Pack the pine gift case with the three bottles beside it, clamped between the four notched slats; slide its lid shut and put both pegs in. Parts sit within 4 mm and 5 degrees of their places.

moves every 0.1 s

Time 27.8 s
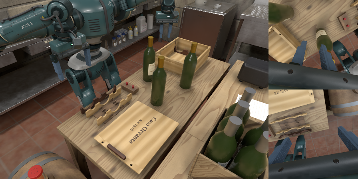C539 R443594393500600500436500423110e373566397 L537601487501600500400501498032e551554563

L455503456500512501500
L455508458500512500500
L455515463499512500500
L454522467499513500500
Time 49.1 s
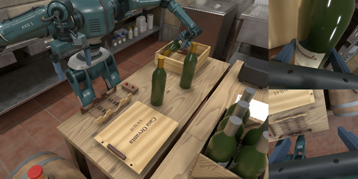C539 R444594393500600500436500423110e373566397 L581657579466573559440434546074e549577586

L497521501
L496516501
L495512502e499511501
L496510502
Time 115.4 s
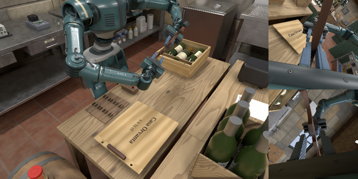C539 R530618465541491591419450531032e437601416 L544610482459524412418448524012e566592603

R488504472 L529512546520497502500
R486500470498499500500 L532514550523497503500
R485494470495499501500e490484493 L533515552525497503500
R485483475490500503500 L533516552525496503500
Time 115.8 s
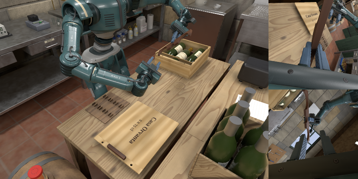C539 R524617452540496591420450533032e432598414 L557616503462551423420440500012e560582617

R485470484483499505500 L533516552525496502500
R484459490477498506500 L534515554525496502500
R484453491474499507500 L534514554525495502500
R482453490473499507500 L534514554525494500500
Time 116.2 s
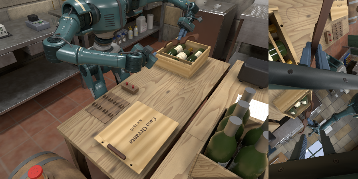C539 R517599447538530587424457548032e424580410 L572622526465574443423443473012e556579624

R480455488473498507500 L535514553524493498500
R475462485473498508500e486457504 L535514553524492497500
R468471481473498508500 L535513554524491497500
R460482476473497508500 L535513555524490496500
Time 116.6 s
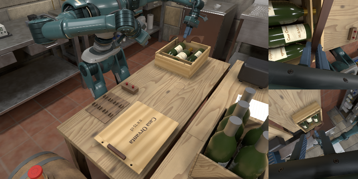C539 R505584440530566569427470561032e417563412 L587628549474591468426459446012e554578626

R454492471473496508500 L536512554523490495500
R449499468473496509500 L536512554523491494500
R446503467473496509500 L535511554523491495500e504497496
R446507468474496509500e482497505 L531512549521491495500e505497494
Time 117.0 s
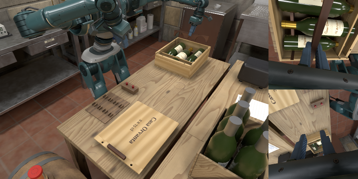C539 R483584427517591538426486566032e405558414 L601633573483598496434486426012e555577625

R448513468474496510500e471505507 L527514541518493495500
R454518471477496509500e473508507 L519517529513495497500
R462520476481496508500 L510518514507498499500
R472519483485496507500 L503516504
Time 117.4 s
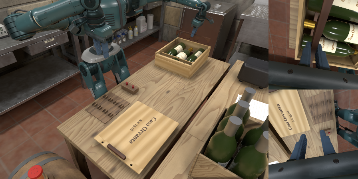C539 R465591416504600508424498565032e393561417 L608640583486598511438500421012e557577623

R481514488489498505500 L501508500500500499500
R489508493494499503500
L500500500
hold
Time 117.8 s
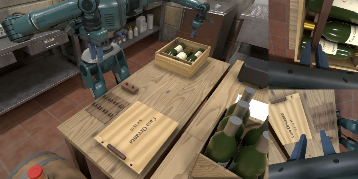C539 R461594413500600500423500564032e390564418 L608641583487599510439500421012e556578623

R501501500
hold
L500501500
L500503500
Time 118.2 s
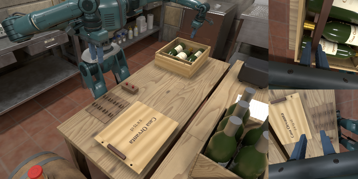C539 R461594413500600500423500564032e390564418 L608642583487599510438500421012e556578623

L500505500
R500500500499500500500 L501505500
L501505500
L500505499
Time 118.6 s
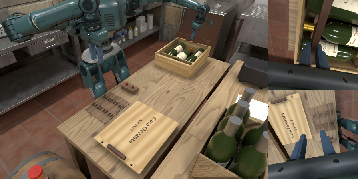C539 R461594413500600500423500564032e390564418 L608644583487599510438500421012e557578623

L500505499
L501505500
L501506500
L500506500
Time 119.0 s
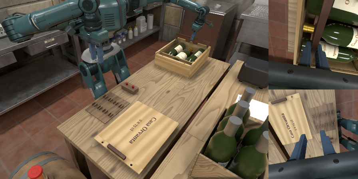C539 R461594413500600500423500564032e390564418 L609646583487599510438500421012e557579622

L499505500
L500505500
L500505500
L500505500
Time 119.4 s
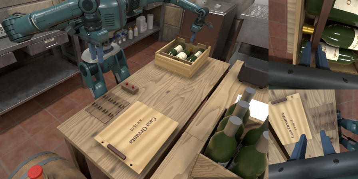C539 R461594413500600500423500564032e390564418 L608649583487599510438500421012e557579622

L500506500
L500506500
L500504500
hold
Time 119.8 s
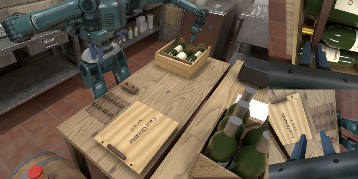C539 R461594413500600500423500564032e390564418 L608651583487599510438500421012e557580622

hold
hold
L500509500
L500518500
L499522500
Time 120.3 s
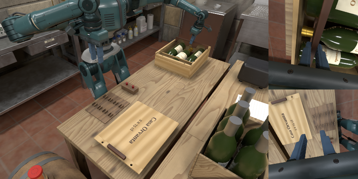C539 R461594413500600500423500564032e390564418 L608654583487599510438500421012e558580621

L499521500500499500500
L500517500
L500511500
L500508500
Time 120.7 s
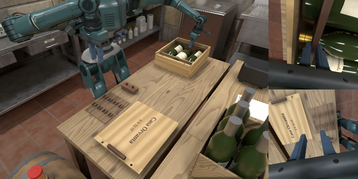C539 R461594413500600500423500564032e390564418 L608662583487599510439500421012e559582619

L500506500
hold
hold
R502505496500504500504 L500502500500500500515
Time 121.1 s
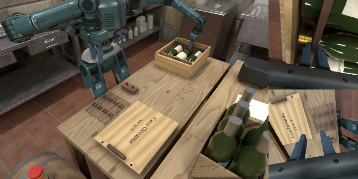C539 R461594413500600500423500564032e390564418 L608663583487599510439500421012e559583619

R504512491500508500500
R506519485500513500500 L500501500
R507524480500517500500
R509530475500521500500
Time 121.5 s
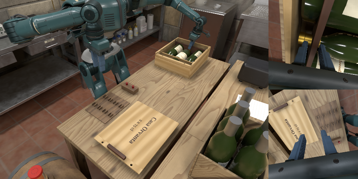C539 R463602407500600500436500577036e391565417 L608663583487599510439500421027e559583619

R511535471500524499500 L500498500
R512537469500526499500 L500490500
R512538469500527500500 L500480500
R511538469500527500500e517502494 L500470500
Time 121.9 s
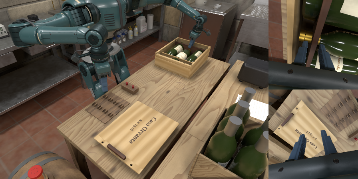C539 R468617394500600500469499595036e396567415 L608659583487599510439500421027e558582620

R512538468499526500500e519502494 L500463499500499500500
R512537468499526499500e521502494 L496456495501494499500
R512539469500527499500 L491454492501488499500
R512538469500527499500 L486460487501482497500
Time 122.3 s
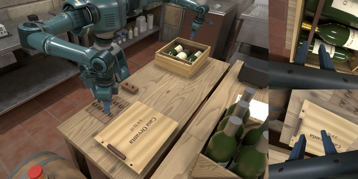C539 R472634380500600500508500600036e405569412 L606641581487599510446501416027e556578624

R513538469499527500500 L482467483501476496500
R513537469499526500500 L480470481501473496500
R512536471500525499500 L480470481501472496500
R510531475500521499500 L479470480501472496500
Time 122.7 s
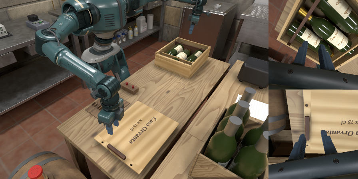C539 R477650367500600500545500589036e419575410 L598627573491599506482505402027e554577626

R508524480499517500500 L479470480501472496500
R506517486499513500500 L479470481501472497500
R505511491500509499500 L479470480500472497500
R503506495 L479470480500472497500
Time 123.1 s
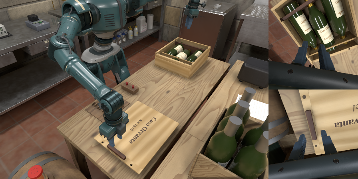C539 R479658361500600500562500578036e428580411 L589614565494600504523505403027e554575626

L480470480500472497500e504491493
L480470481499472497500
L481471482499473497500
L483475484500476498500
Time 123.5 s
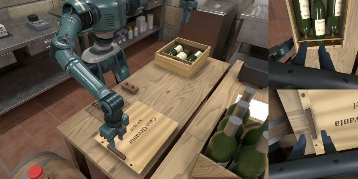C539 R480658360500600500563500578036e429581411 L580601557498600501560502420027e557571623

L486480487500480499500
L490486491499486499500
L494491494499491499500
L497495497
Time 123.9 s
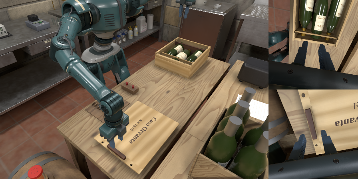C539 R480658360500600500563500578036e429580411 L575594552500600500576500435027e559569619

L499498499500499500500
hold
hold
R498510499
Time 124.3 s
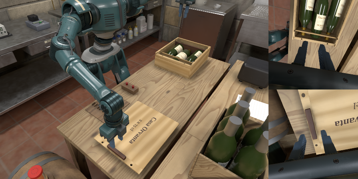C539 R480659360501600500563500578036e429580411 L575594552500600500577500436027e559569619

R497520499499500501500
R497525500
R497526500
R498523499
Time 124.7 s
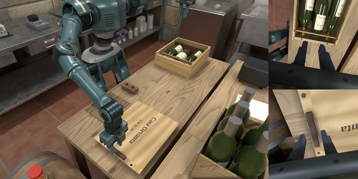C539 R478669360499600499562501578036e431585411 L575594552500600500577500436027e559569619

R500519499
R500516500
R500514501
R500510500
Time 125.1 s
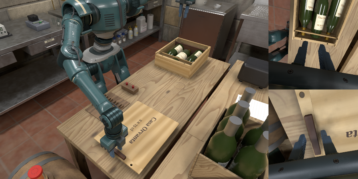C539 R478676360499600499562501578036e434590412 L575594552500600500577500436027e559569619

R500507499
hold
R500504500
hold
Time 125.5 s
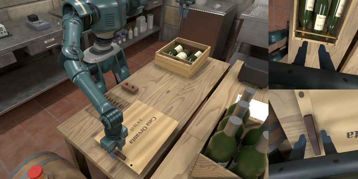C539 R478677360500600499562501578036e434591413 L575594552500600500577500436027e559569619

R500503500500501501464
hold
R499503499
L500500499
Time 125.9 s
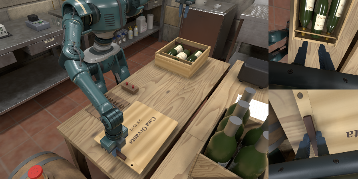C539 R478676360500600499563501578016e435591413 L575594552500600500577500436027e559569619

hold
hold
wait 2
R499497500
R499489500
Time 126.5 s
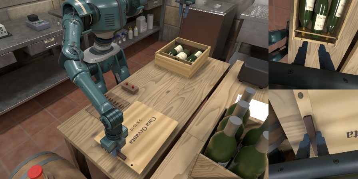C539 R478676360499600499563501578016e434591413 L575594552500600500577500436027e559569619

R500480500500500500500
R500472502
R499468507
R497468513
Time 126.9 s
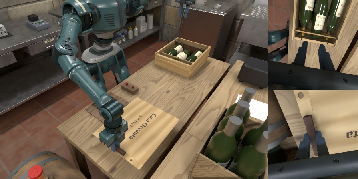C539 R478666361499600498563502578016e429584411 L575594552500600500577500436027e559569619

R494471522
R492474530e467479498
R491478536e467481502
R491483538
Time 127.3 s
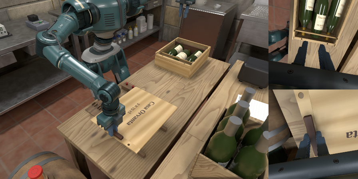C539 R475655372499600498563502578016e415575411 L575594552500600500577500436027e559569619

R491489538502500499500
R491492538
R490496538
R491499538
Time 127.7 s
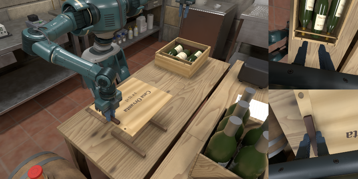C539 R471652389499600498563502578016e404573412 L575594552500600500577500436027e559569619

R491503537502501499500
R492504535
R493504529
R495502521
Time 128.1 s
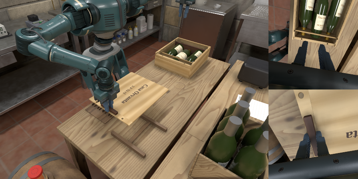C539 R468653403500600499564501577016e398574414 L575594552500600500577500436027e559569619

R497501511
hold
R500500501502500499500
hold
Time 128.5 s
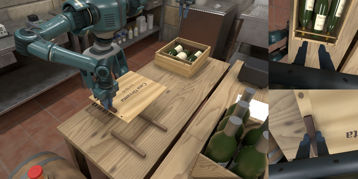C539 R467654406500600500564500577016e397574414 L575594552500600500577500436027e559569619

hold
hold
B500502500
B500506500
B500512500
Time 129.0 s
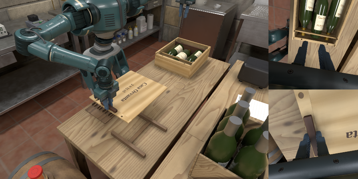C539 R468654407500600500564500577016e397574415 L576594553500600500577500436027e560569620

R501498501 B500517500
B499522500
B499525500
B499529500
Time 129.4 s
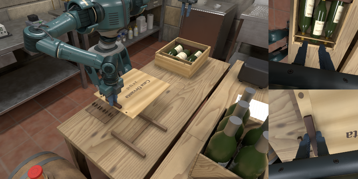C539 R473654414500600500564500577016e403574422 L581594560500600500577500436027e565569627

B500532500
B500534500
B499535500
B499537500
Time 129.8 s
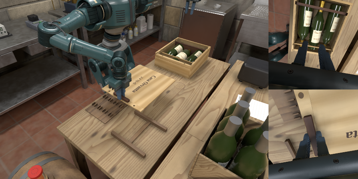C539 R482654425500600500564500577016e412574433 L590594571500600500577500436027e574569638

B499538500
B499537500
B499536500
B499534500
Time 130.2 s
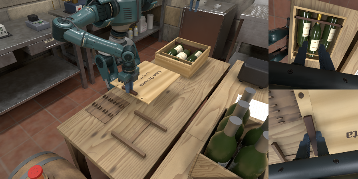C539 R492654438500600500564500577016e422574446 L600594584500600500577500436027e584569651

B499533500
B500530500
B500526500
B500522501
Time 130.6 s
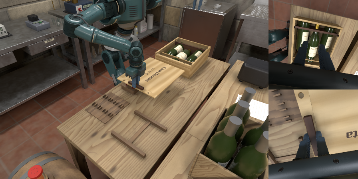C539 R500654447500600500564500577016e430574456 L608594593500600500577500436027e592569661

B499518500
B499514500
B500509500
B500504500
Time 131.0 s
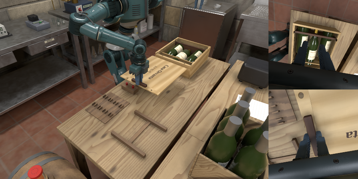C539 R504654453500600500564500577016e434574461 L612594600500600500577500436027e596569666

hold
hold
hold
hold
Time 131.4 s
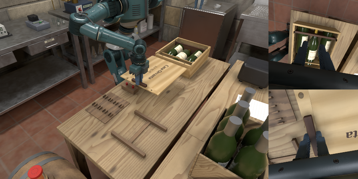C539 R504654453500600500564500577016e434574462 L612594599500600500577500436027e596569666

R506500507
R512501513501499499500
R516501517501498499500
R516502517
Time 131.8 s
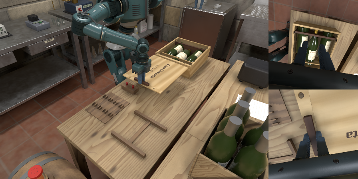C539 R508654457500600500563500578016e438574460 L612594599500600500577500436027e596569666

R515501515501499499500
R513501514
R510501513
R509501511502499499500
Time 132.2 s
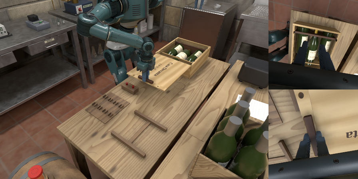C539 R514655463500600500562500578016e444574459 L612594599500600500577500436027e596569666

R507502509
R506504507
R506503508
R507501510500500500500
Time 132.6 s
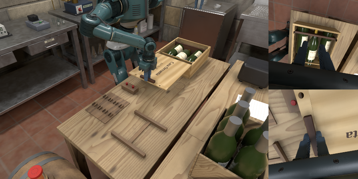C539 R517657467500600501562499579016e447575458 L612594599500600500577500436027e596569666

R510500514
R512500517e519497499
R514499519
R516498521
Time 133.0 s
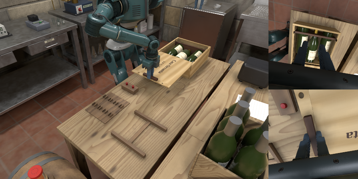C539 R522657473500600500562500579016e454574458 L612594599500600500577500436027e596570666

R515499521
R513500517
R508499510
hold
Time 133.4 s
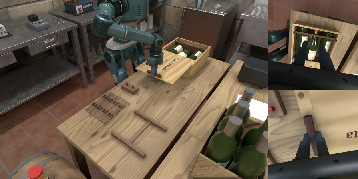C539 R527657480499600500562500579016e462574458 L612594599500600500577500436027e596570666

hold
hold
R506500508
R513499517
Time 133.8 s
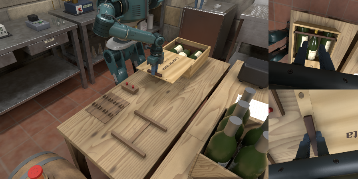C539 R528657481500600500562500579016e463574458 L612594599500600500577500436027e596570666

R519499525
R523499530
R524499533501500499500
R525498534
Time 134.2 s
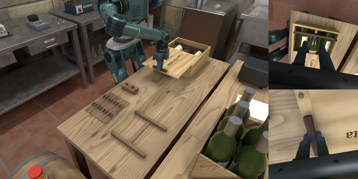C539 R539657495500600500562500579016e476575459 L612594599500600500577500436027e596570666

R524498533e536499511
R525498532502500499500
R524499532
R524499532
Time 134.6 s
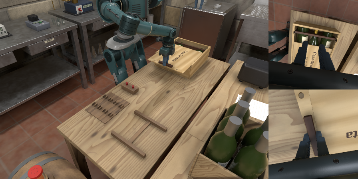C539 R549657509500600500562500578016e492576465 L612594599500600500577500436027e596569666

R519499525
R513499518
R506499509
hold
